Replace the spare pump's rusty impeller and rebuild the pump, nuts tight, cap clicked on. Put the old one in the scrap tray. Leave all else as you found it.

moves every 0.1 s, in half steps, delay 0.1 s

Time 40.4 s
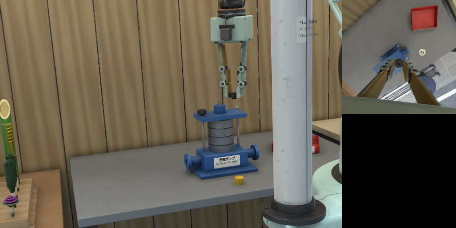C512 R548563638500600500582500442028e564409544

R417492534500566500500
R416498532503566501500
R416504532503566501500
R417510534503568501500
R418524533501568502500
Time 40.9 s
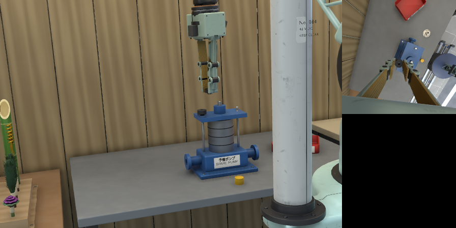C512 R527561646501600499534499406028e552418549

R422534532502568504500
R427550529503568503500
R437562525503570503500
R446576521503572503500
R455584516503572501500
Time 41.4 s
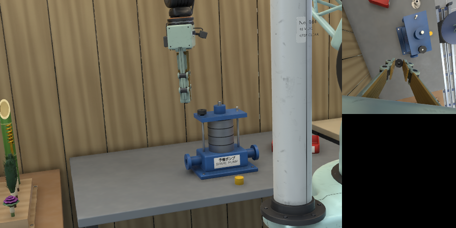C512 R508573654501600499471499404028e541434558

R465590514503572501500
R473594513503574501500
R479598507503574503500
R483600506503574503500
R491602504503576501500
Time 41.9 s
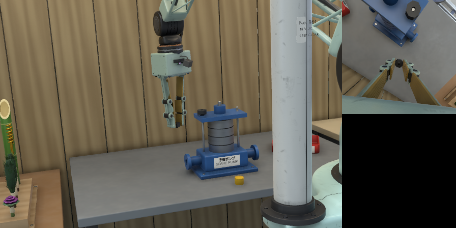C512 R499597657501600499418500443028e534450566

R495602503503572501500
R498598501503554501500
R502586499503534501500
R503562501503516501500
R502536499
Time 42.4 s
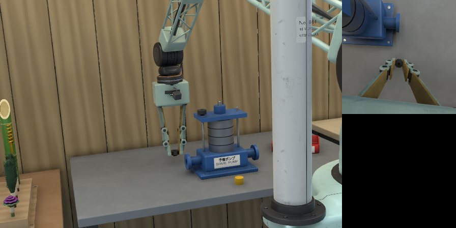C512 R498622657500600499401500489028e532465572

R500514500
R500504500
hold
hold
R500500500500500500517
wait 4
